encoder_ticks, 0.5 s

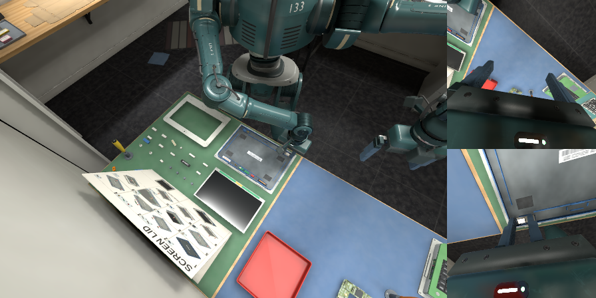R joints 70 -16 -108 73 -105 73 118, 320 159 24, 0 0 -100, -40 -92 0, 25. L joints 126 66 -123 102 -77 88 -149, 437 368 292, 0 1 -100, 0 100 1, 110. Torso joints 458. Base. Camera 755 20 802, -45 -15 -88, -23 97 -4
2845,1869,815,2881,851,2876,3389,25,3482,2798,650,3204,1177,3053,356,110,458,0,0,2048

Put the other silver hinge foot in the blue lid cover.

2845,1869,815,2881,850,2876,3389,20,3482,2798,650,3204,1177,3053,357,110,458,0,0,2048
